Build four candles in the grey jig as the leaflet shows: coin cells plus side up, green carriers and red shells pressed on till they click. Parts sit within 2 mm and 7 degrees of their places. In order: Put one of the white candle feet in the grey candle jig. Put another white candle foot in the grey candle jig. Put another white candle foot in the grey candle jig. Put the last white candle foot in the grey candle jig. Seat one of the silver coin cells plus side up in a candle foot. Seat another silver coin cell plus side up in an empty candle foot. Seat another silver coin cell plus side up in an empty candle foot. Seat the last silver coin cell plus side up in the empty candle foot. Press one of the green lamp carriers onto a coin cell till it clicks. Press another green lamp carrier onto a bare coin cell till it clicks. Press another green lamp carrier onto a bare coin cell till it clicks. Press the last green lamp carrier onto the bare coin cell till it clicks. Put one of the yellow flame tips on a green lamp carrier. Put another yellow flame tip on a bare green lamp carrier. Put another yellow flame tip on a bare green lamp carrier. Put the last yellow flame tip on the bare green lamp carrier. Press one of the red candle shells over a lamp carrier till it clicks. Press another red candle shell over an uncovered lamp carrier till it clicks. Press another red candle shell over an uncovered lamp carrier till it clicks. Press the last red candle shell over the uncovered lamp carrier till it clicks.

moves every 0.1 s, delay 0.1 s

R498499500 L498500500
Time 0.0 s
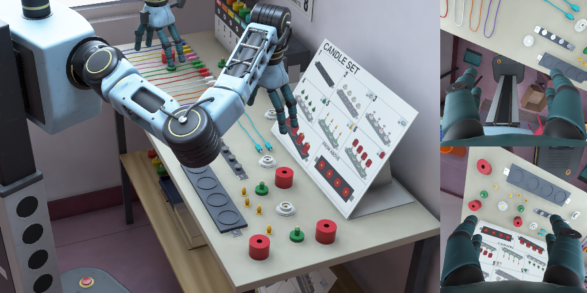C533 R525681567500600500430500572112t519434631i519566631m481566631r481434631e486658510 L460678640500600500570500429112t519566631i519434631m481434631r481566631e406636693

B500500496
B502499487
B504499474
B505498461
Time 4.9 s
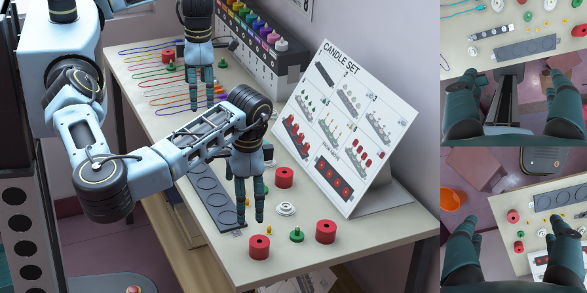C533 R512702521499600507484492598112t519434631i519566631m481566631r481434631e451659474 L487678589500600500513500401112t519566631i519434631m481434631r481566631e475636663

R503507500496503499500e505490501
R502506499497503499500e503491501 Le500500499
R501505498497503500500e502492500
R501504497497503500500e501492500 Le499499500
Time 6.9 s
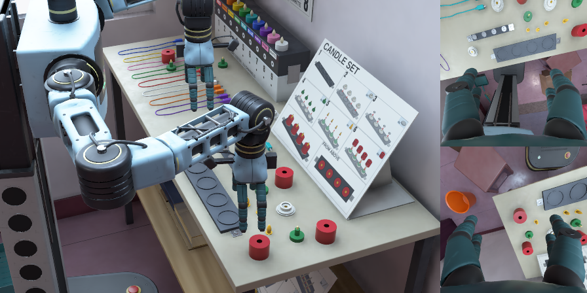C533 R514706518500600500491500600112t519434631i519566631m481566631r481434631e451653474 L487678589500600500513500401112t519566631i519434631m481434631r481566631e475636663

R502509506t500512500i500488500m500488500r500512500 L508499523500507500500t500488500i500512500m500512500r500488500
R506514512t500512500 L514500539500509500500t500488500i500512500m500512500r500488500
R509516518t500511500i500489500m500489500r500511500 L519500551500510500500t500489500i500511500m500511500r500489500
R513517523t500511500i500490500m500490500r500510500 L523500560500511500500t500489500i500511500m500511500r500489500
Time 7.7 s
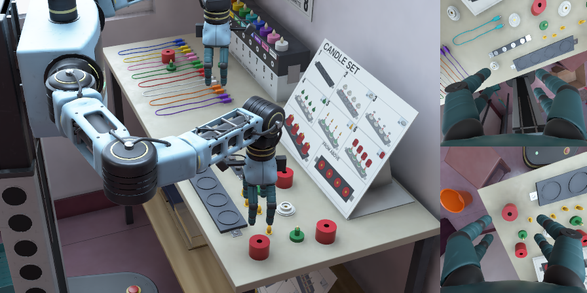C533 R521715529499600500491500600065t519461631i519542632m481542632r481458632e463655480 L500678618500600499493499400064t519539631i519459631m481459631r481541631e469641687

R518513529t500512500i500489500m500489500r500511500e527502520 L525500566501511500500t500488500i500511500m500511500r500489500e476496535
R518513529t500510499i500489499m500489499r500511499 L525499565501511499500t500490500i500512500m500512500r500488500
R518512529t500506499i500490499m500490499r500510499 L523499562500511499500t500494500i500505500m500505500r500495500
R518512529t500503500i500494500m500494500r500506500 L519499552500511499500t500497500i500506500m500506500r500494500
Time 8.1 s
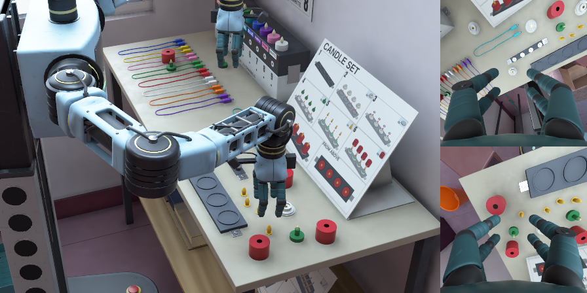C533 R527719538499600500491500600040t519473631i519529631m481529631r481471631e471656486 L508678638500600499481499402040t519527631i519471632m481471632r481529632e462640697

R518512529t500501500i500499500m500499500r500501500 L515500541501510500500t500496499i500505499m500505499r500495499
R517513529t500506499i500492498m500492498r500508498 L509500526501507500500t500492498i500511497m500511497r500489497
R517514528t500501500i500499500m500499500r500501500 Lt500500499i500502500m500502500r500498500
R517514528t500505499i500492498m500492498r500508498 Lt500503500
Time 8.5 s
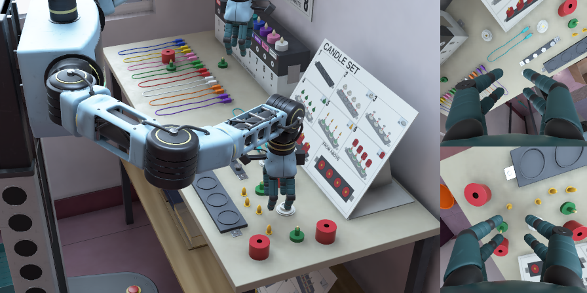C533 R533723547499600500491500600030t519477630i519524630m481524630r481476630e479658494 L512678649500600500472500404027t519521630i519478630m481478630r481522630e459642701

R517514528t500498501i500501501m500501501r500499501 Lt500504501i500497501m500497501r500503501
R517515528r500498501
R517516527
R515517525
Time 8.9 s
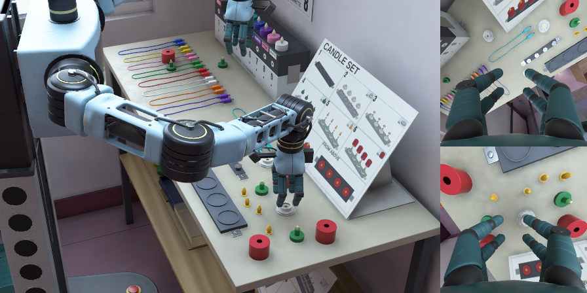C533 R539728556499600500491500600032t519476631i519524631m481524631r481476631e485661503 L512678649500600500472500404034t519525631i519475631m481475631r481525631e459642701

R513518522
R509518516
R506515511
R503510505
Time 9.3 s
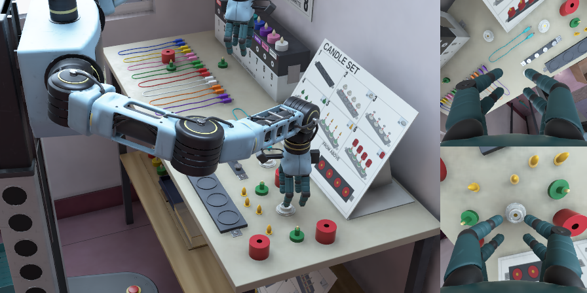C533 R543734562499600500491500600033t519476631i519524631m481524631r481475631e488664510 L512678649500600500472500404034t519525631i519475631m481475631r481525631e459642701

hold
R500502501
hold
hold
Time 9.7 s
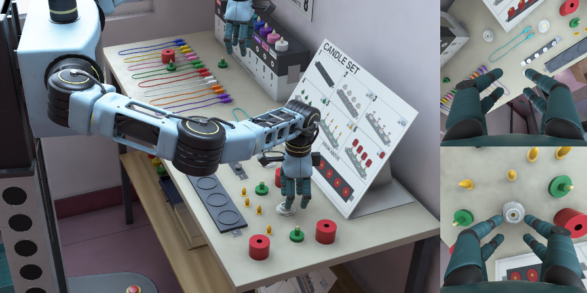C533 R543735562500600500491500600033t519476631i519524631m481524631r481475631e488665511 L512678649500600500472500404034t519525631i519475631m481475631r481525631e459642701

hold
hold
hold
R499499499
L498499499
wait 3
R499506499e501500503
R499512499
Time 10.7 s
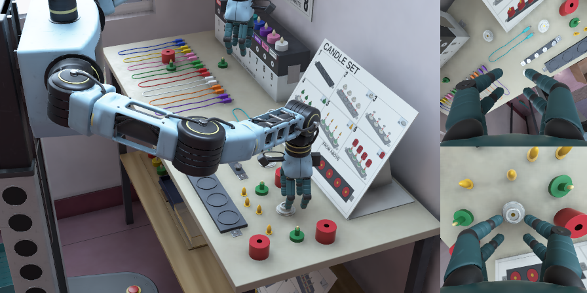C533 R543736562500600500491500600033t519476631i519524631m481524631r481475631e488665511 L512678649500600500472500404034t519525631i519475631m481475631r481525631e459641701

R499514499
R500512499t500506500i500495500m500495500r500505500
R499508499
Rt500506500i500495500m500495500r500505500
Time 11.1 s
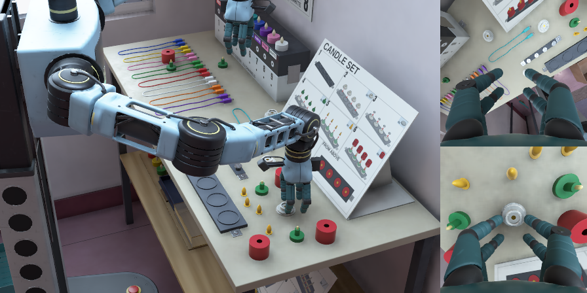C533 R544739562500600500491500600031t519477631i519524631m481524631r481476631e488665512 L512678649500600500472500404034t519525631i519475631m481475631r481525631e459641701

R499502500t500502500i500498500m500495500r500505500
Rt500503499i500496499m500497499r500503499
Rt500506497i500491497m500493497r500507497
R498499500t500509496i500486495m500489495r500511495
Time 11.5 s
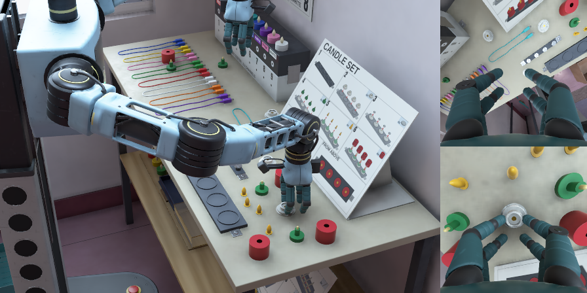C533 R544740562500600500491500600024t519481631i519521631m481517631r481482631e488666512 L512678649500600500472500404034t519525631i519475631m481475631r481525631e459641701

R495490499t500509497i500486495
R490478497m500494498r500506498
R476468493
R460465489
